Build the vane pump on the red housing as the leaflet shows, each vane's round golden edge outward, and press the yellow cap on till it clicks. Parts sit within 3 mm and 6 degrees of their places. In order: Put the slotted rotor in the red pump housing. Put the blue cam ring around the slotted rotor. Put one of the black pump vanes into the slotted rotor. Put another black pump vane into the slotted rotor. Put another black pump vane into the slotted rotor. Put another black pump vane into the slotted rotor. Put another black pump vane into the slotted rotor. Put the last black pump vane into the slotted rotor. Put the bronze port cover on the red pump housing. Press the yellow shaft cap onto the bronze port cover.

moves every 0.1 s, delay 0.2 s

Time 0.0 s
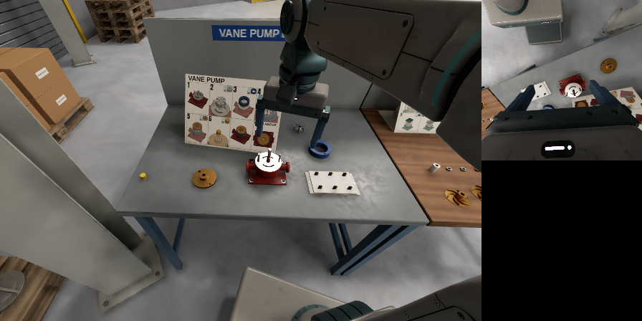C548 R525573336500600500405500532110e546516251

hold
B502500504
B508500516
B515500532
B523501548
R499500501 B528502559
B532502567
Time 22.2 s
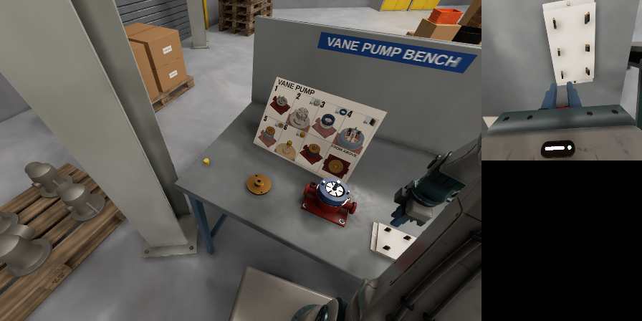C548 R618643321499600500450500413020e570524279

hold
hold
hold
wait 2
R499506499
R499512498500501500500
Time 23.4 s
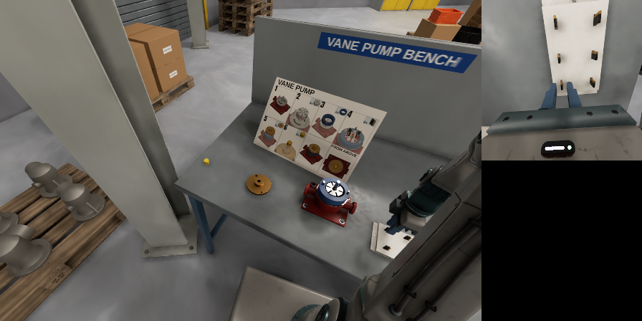C548 R618653320500600500453500412020e575527284

hold
hold
R500498500
R500492500500501500500
R500484501500504500500
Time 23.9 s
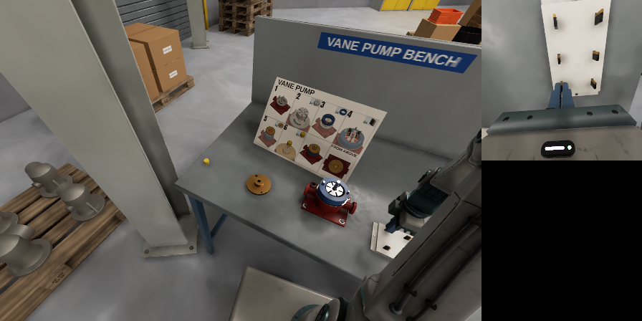C548 R619654320500600500453500412003e575527284

R498471502500517500500
R495461503500531500500
R487456507500540499500
R478457511499544500500
R469463516499545500500
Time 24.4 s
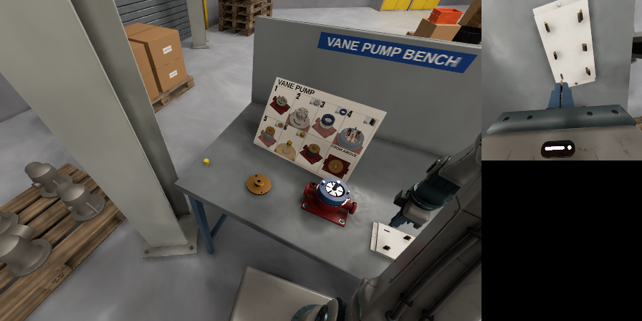C548 R617642321500600500432500426003e568523279

R463469520500545500500
R460474521500546500500
R458477522500546500500
R457481523500546500500
R456485524500546501500
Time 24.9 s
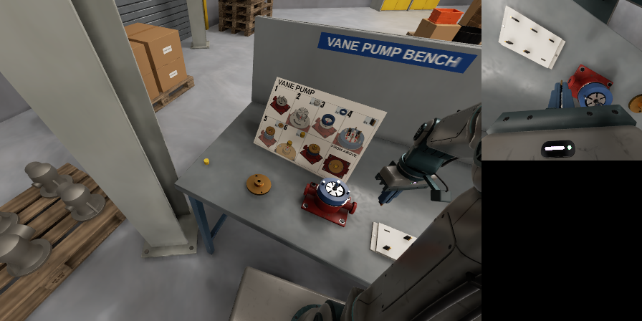C548 R601623329501600500400501500003e556519269

R455493523500545501500
R458501522501543500500
R472514515501533500500
R487524507500520500500
R497526502500509501500
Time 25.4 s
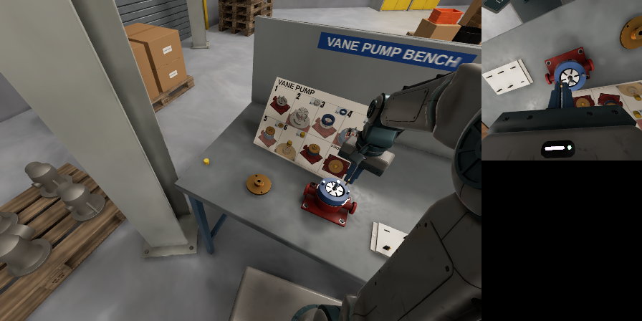C548 R577617341500600500432501574003e550518268

R499520500
R500511499
hold
hold
hold
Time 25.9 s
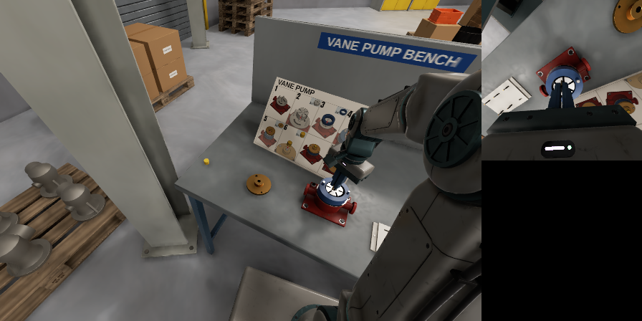C548 R574627343500600500447500585003e550520275

hold
R499505501500501500500
R498509503
R498510503
R499509501
R500508500
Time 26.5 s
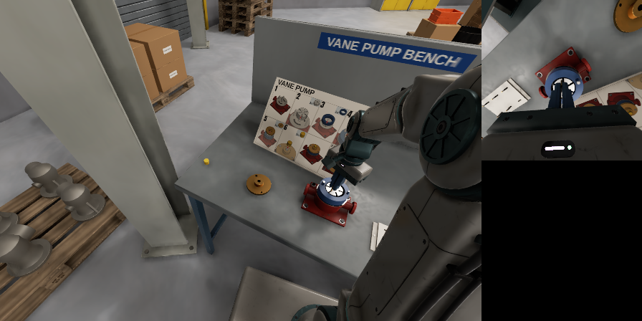C548 R573630344500600500448500585003e550520276

R501507500
R501509500
R500511499
R500508499
hold
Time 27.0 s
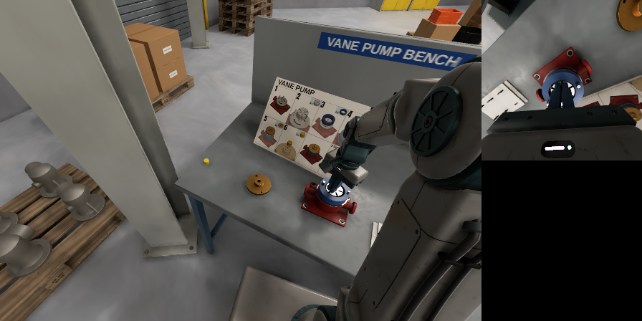C548 R573634344500600500448500585003e550521279

hold
R500500500500500500514
R500500500500500500510
hold
hold
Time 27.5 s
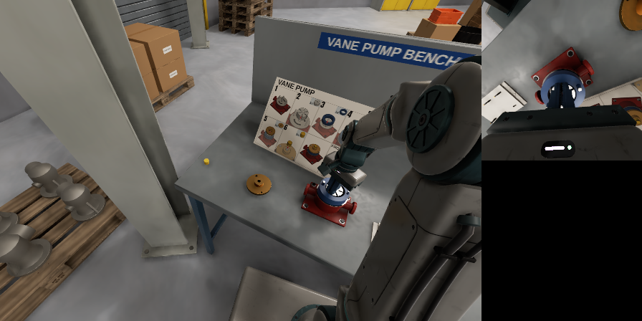C548 R573636344500600500448500585016e551521281

R500499500
R500493500
R500484500
R500472500500501500500
R503464498500504500503
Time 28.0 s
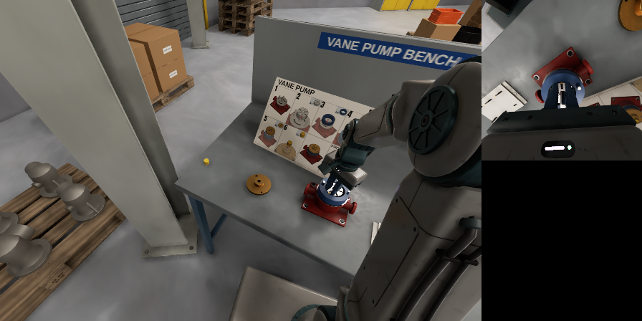C548 R573634344500600500448500585013e550521280

R516470485500512500500
R529483470500521500500
R537499461499526500500
R539511459499528500500
R539520461500528499500
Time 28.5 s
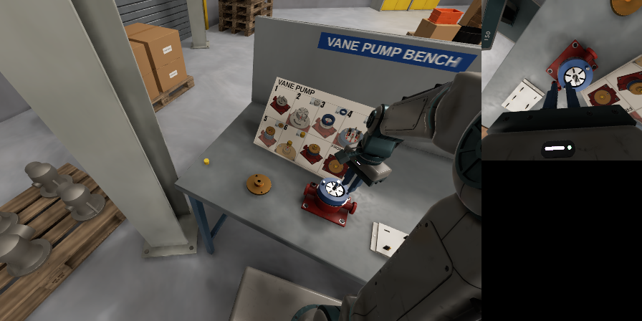C548 R581621336500600501468499595016e551518268

R538526462500527499503
R537528462500527500500
R535529463500527500500
R530531467499526500500
R524533475499523500500
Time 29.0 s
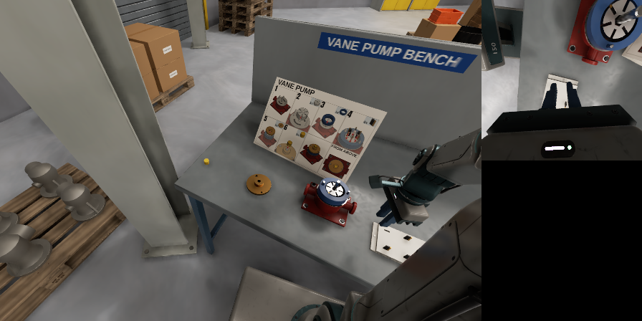C548 R602633315499600501519500598019e555518266

R515528486500515499500e511508525
R506520494500507499500
R500510499
hold
hold
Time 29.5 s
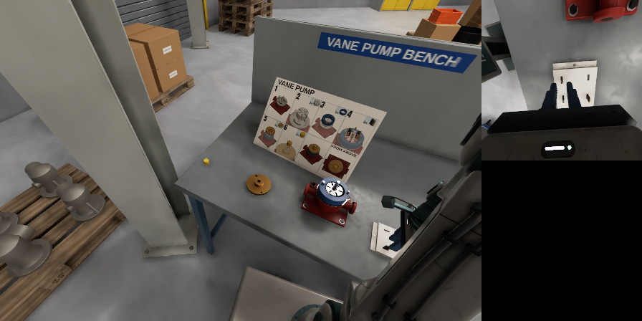C548 R611648306500600500547500588019e562521278

hold
hold
hold
R500506500500501500500
R499511500
R499514500
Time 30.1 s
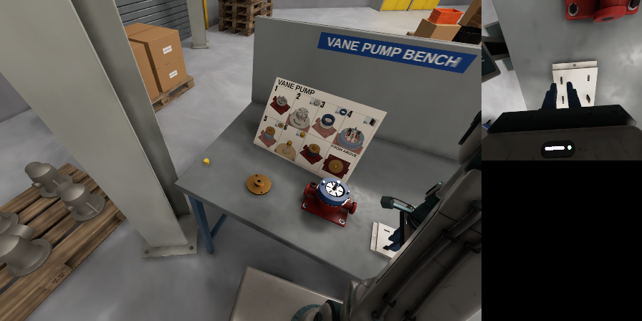C548 R611648306500600500546500589019e562522278

R499512499
R500508499
R500503500500501500481
R500500500
hold
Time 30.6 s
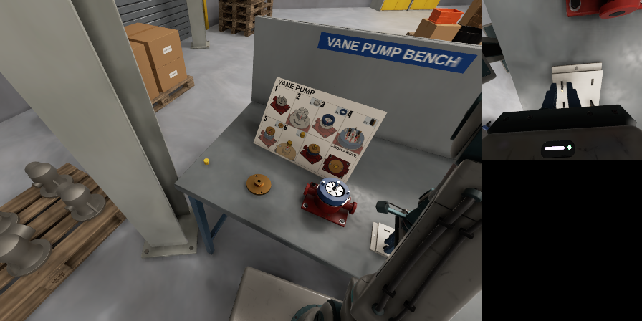C548 R611654306500600500547500588019e564524283

hold
R500498500
R500492500500499500500
R500484500500495500500
R500476501500482500500
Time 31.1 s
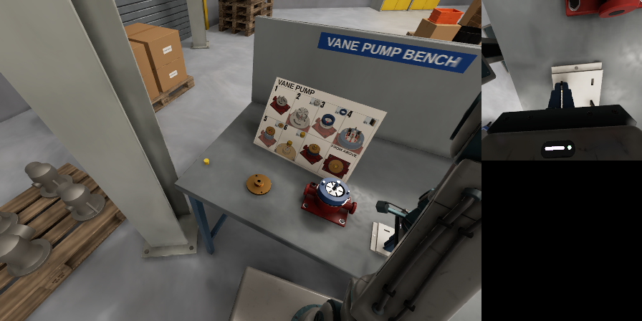C548 R611653306500600500548500588003e564524283

R498471502500469500500
R495467506500460500500
R491466511500456501500
R486470516500454501500
R483474520500454500500
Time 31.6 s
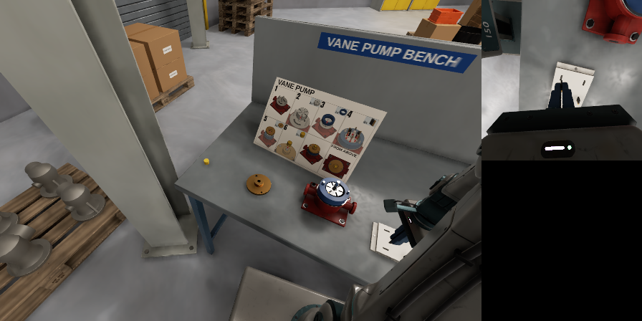C548 R610640307500600500509500600003e559519271

R479478523500455500500
R478481525500455500500
R477484526500454501500
R477484526500454501500
R476484526500455500500
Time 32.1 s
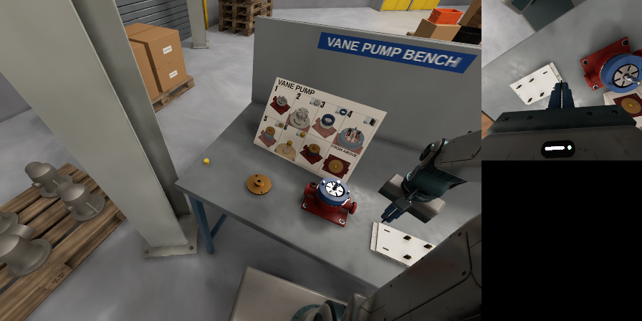C548 R600627318500600500431500572003e554517262

R476485526500455500500
R476487527500454500500
R476490528500454500500
R475493528500455500500
R475496527500455501500
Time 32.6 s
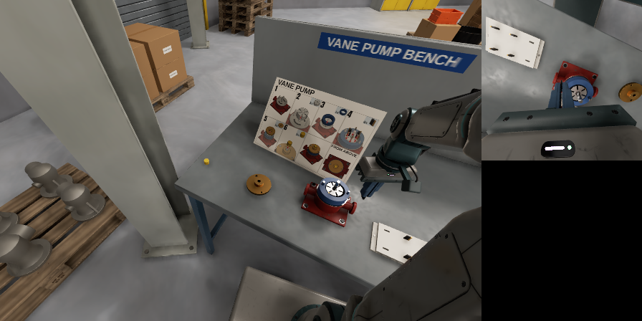C548 R587618332500600500400500495003e552517263

R475500527500455501500
R477505525500457500500
R485515516500468500500
R494523507500480501500
R500524501501491501500
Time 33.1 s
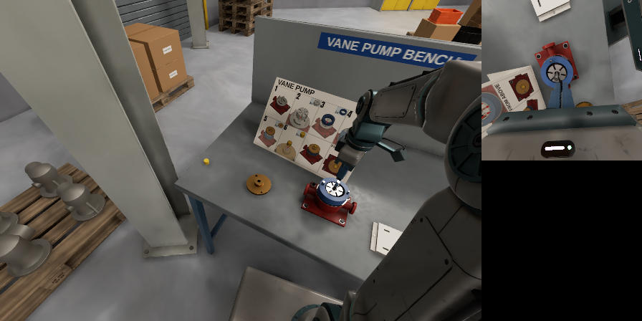C548 R574617346500600500437500422003e552519271

R500520500501497500500
R499511500
hold
hold
hold
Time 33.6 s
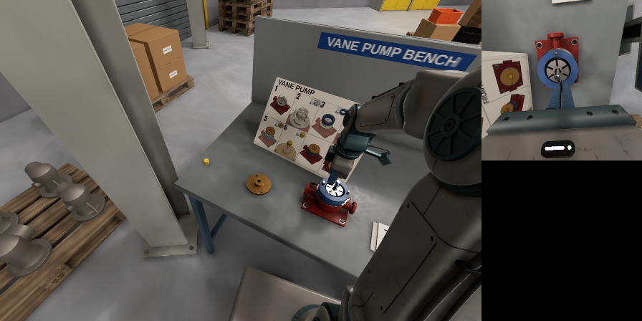C548 R572628348500600500453500412003e553520277

hold
R502504503
R504509505
R503511504
R501509502
R500507500
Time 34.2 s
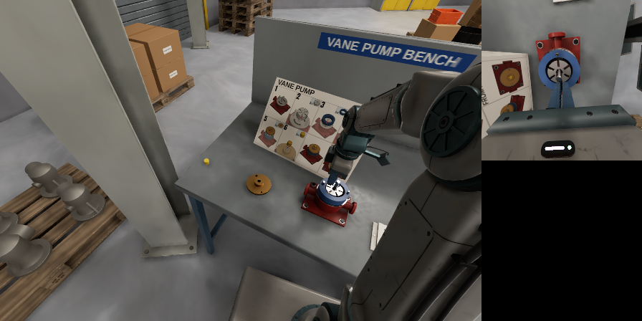C548 R573629349500600500453500412003e553521279

R500507500
R500510500
R500512500
R500508500
hold
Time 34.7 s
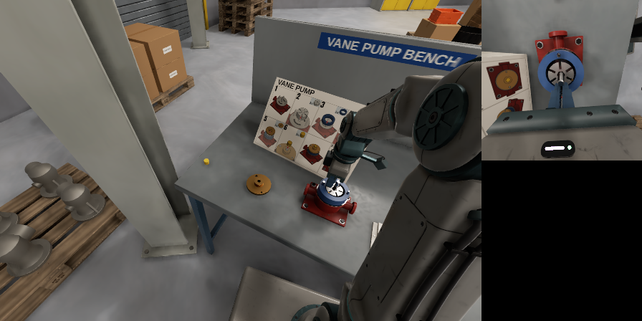C548 R573634350500600500452500412003e554522283

hold
R500500499500500500515
R500500499500500500510
hold
hold
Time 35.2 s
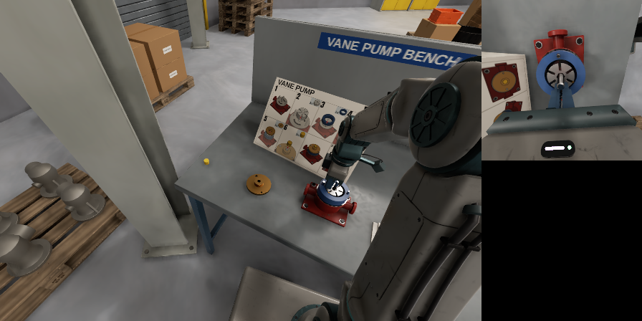C548 R573636349500600500452500412015e554523284

R500499500
R500493501
R500484501
R501472500
R504465498
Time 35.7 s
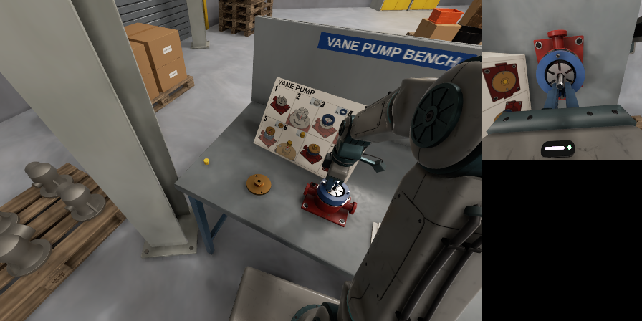C548 R573635349500600500452500412013e554522283

R518470488
R535483478500500500503
R545497472
R548507470
R548515470499499500500
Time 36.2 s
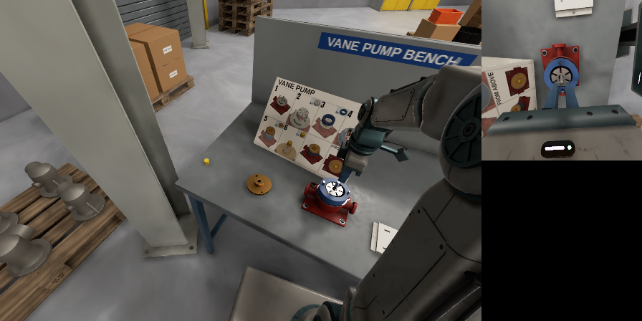C548 R581621345500600501453501412016e554519273

R548520470
R547522470
R547522470500500500503e516505510
R547521470
R546522471
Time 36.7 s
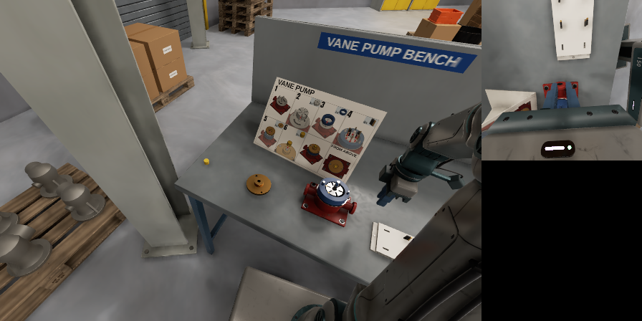C548 R606629329500600500453500412016e561520273

R540526474
R532529479
R518526488
R507519496
R501510500
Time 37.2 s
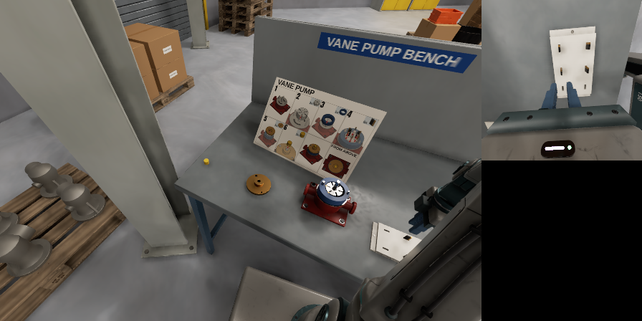C548 R629643315499600500453500412019e574525280

hold
R499500500
hold
hold
hold
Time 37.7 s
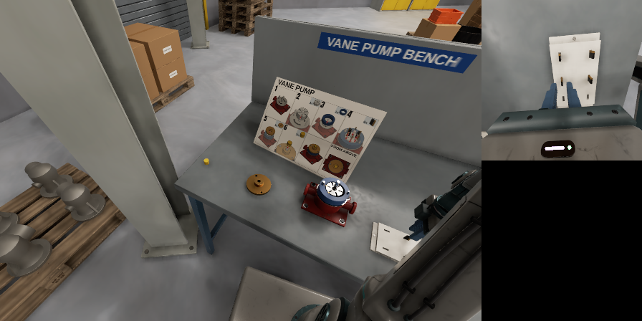C548 R630648314500600500453500412019e577527282

R500505500
R500511500
R501514500500501500500
R501512500
R500507500
R500503500500500500481
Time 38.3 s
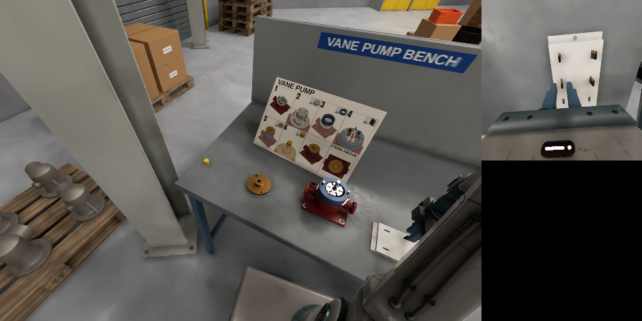C548 R630652314500600500453500412019e579529284

hold
hold
hold
R500498500
R500492500
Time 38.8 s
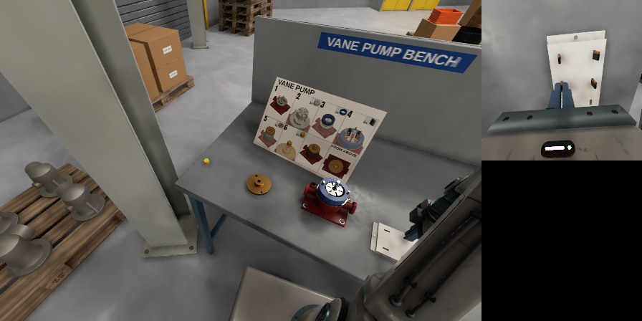C548 R631654314500600500453500412003e580529285

R500484500500502500500
R498470501500508500500
R494459504500515500500
R482454510500520500500
R470457517500522500500
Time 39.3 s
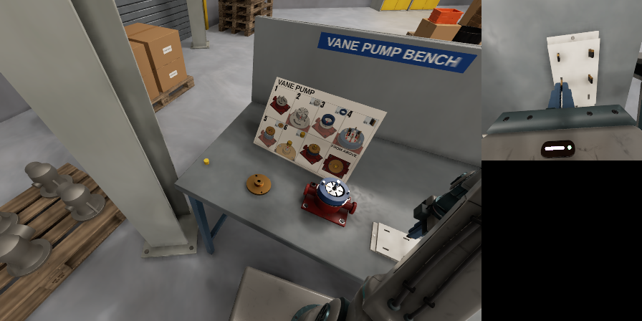C548 R630646314500600500448500415003e576527282

R461464522499523500500
R455471525499523500500
R453475526500523500500
R452477526500524500500
R451481527500524501500
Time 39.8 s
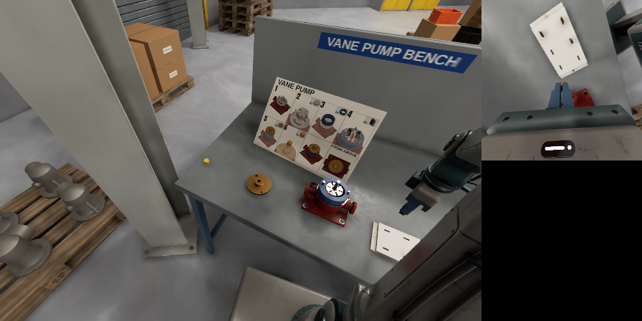C548 R614625323500600500419500442003e560520272

R450486529500523501500
R450493528500523500500
R454501525500521500500
R470515516501515500500
R488525508501509501500
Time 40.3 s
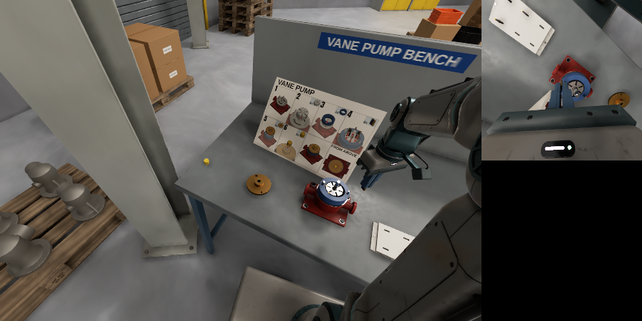C548 R587616337500600500402500481003e553518268

R498525502
R500519500
R500510499
hold
hold
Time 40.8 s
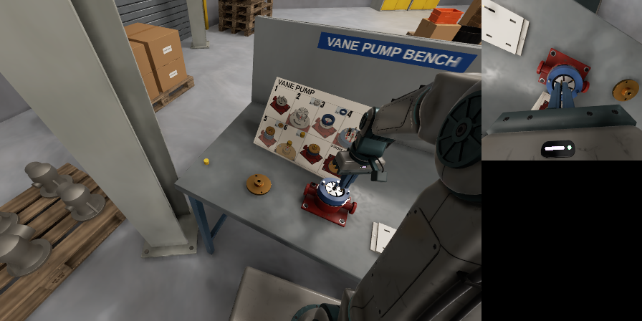C548 R579627342500600500400500496003e552519274

hold
hold
R498505500500501500500
R496510500
R496511500
R498509500
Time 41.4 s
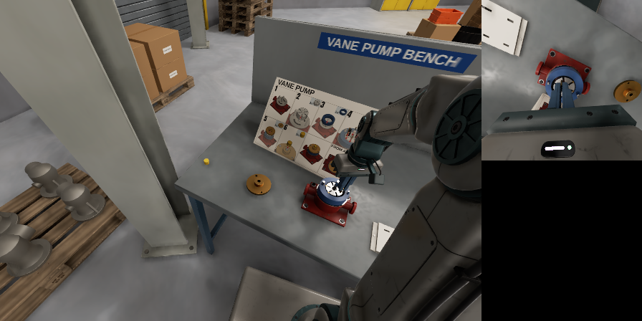C548 R579629342500600500400500497003e552520275

R500507500
R500507500
R500510500
R500512499
R500508499
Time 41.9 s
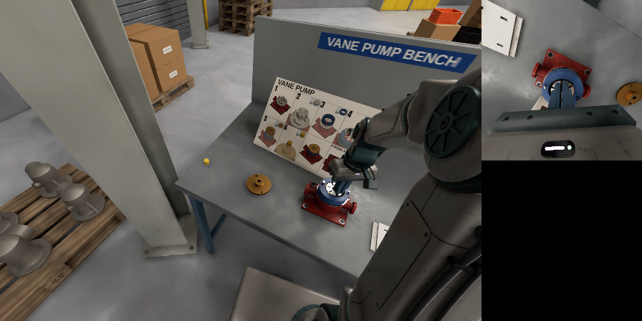C548 R578633342500600500400500497003e552520277

hold
hold
hold
R500500501500500500515
R500500500500500500510
R500500500
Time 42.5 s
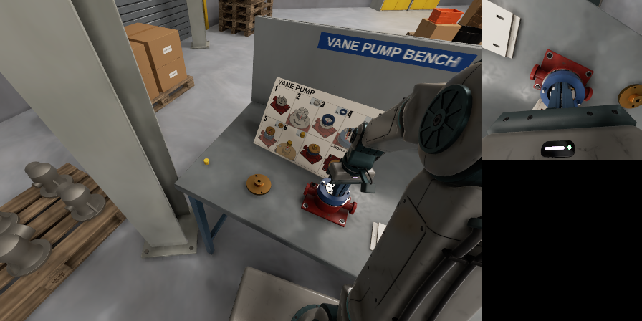C548 R578636342500600500400500497003e553521279

hold
R501495500
R500488500
R500477500500502500500
R501465500500505500500
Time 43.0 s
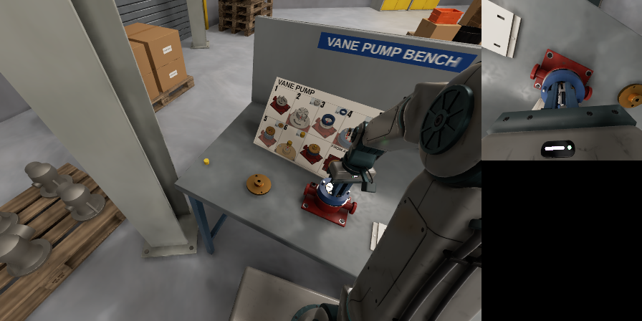C548 R578635342500600500400500497013e553521279

R509466492500515500500
R522477479500530500500
R533492468499540500503
R538503464499544500500
R538512464500545500500
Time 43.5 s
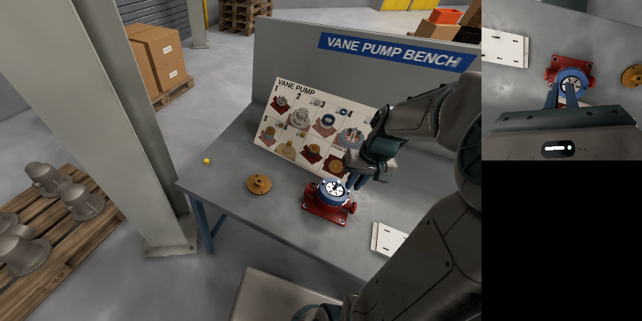C548 R584621336500600501404500529013e552518268

R537517464500545499500
R537520465499545499500
R536522466499545500500
R536522466500545500503
R536522465500545499500e511505517
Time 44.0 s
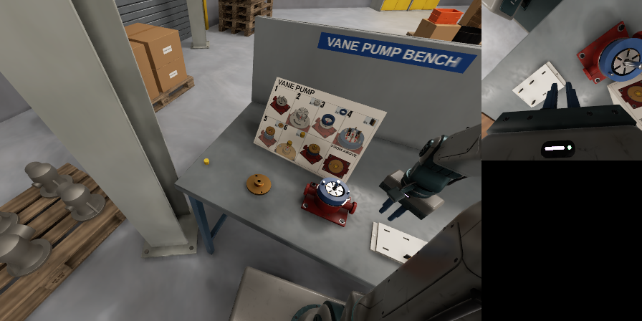C548 R604629317500600500458500591016e555518265

R533524468500543499500
R528528474500541499500
R520528480500533500500
R510523490500519500500
R503515497500508499500
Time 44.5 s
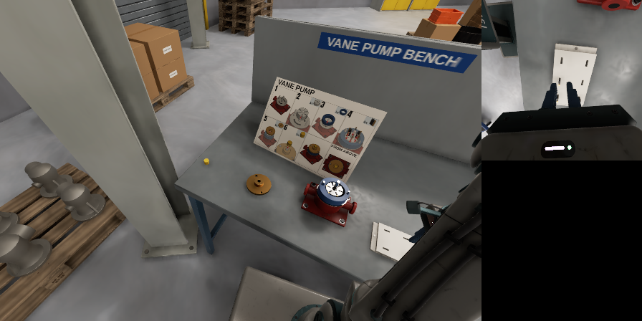C548 R621642301500600500536500593019e563521276

hold
hold
R500500500500500500500
hold
hold
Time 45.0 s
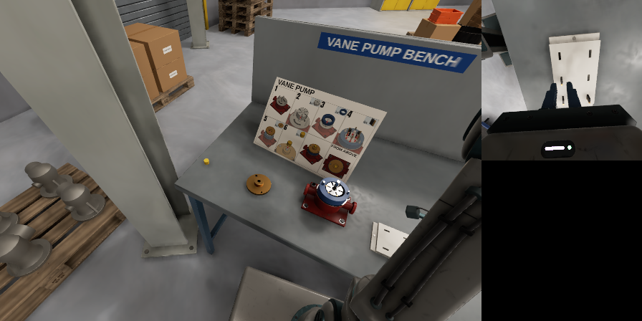C548 R623648299500600500547500588019e567524281

hold
R499505500
R499511500
R500513500500501500500
R500512500
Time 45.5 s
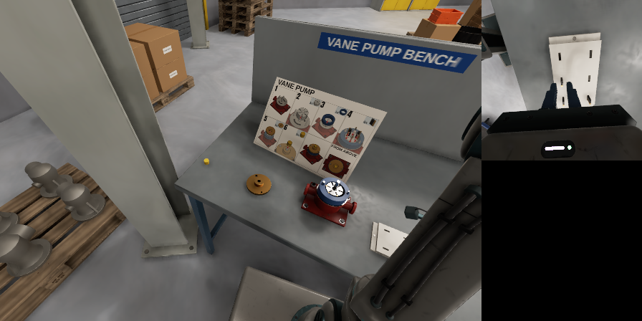C548 R623649299500600500547500588019e567524282

R499508499
R500503500500500500481
R500500500
hold
hold
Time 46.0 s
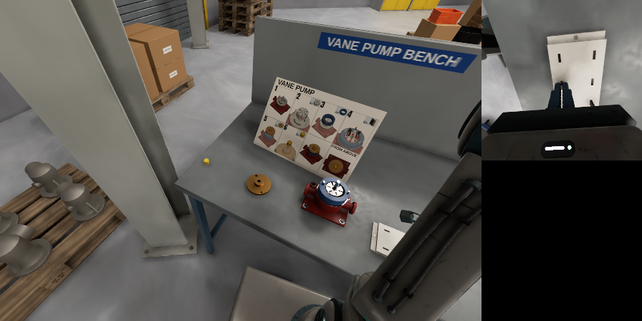C548 R623654299500600500548500588003e570526285

R500498500
R500492500
R500483501
R498469503
R495458506
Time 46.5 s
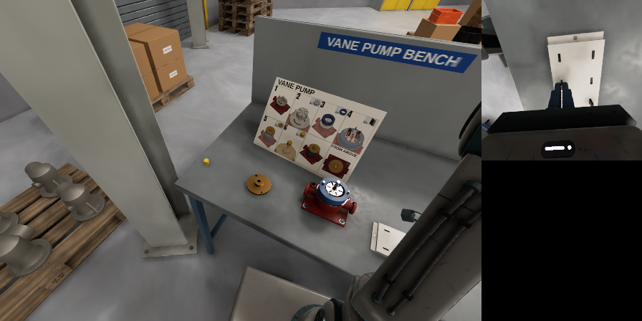C548 R623651299500600500548500588003e569526284

R486454516
R477457528
R470465537
R466472541
R464476544
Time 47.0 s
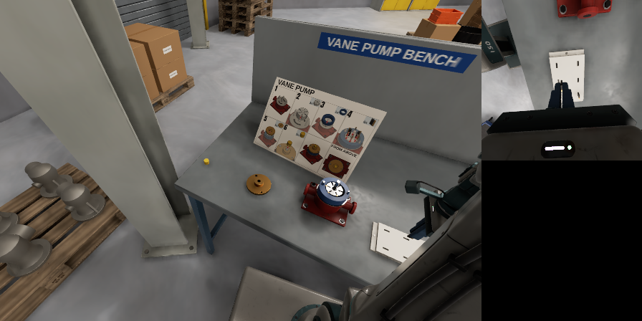C548 R615630308500600500548500588003e558519270

R463478545
R462481545
R462485545
R463493545
R465501542
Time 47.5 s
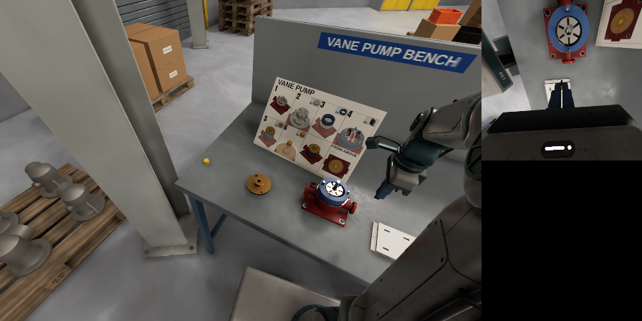C548 R596617331500600500548500588003e552518267

R477514527
R490525512
R498526502
R500520500
R500510499
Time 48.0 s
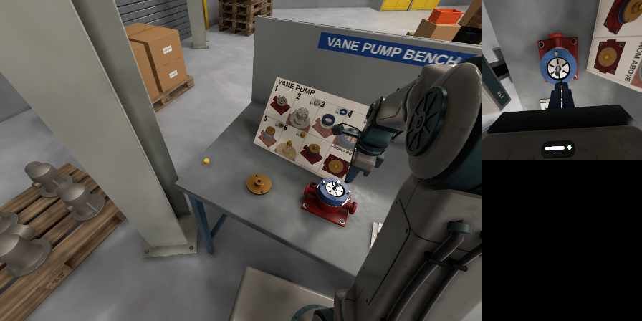C548 R583623346500600500548500588003e548520278

R500503500
hold
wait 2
R499504497
R497509494
R497511495
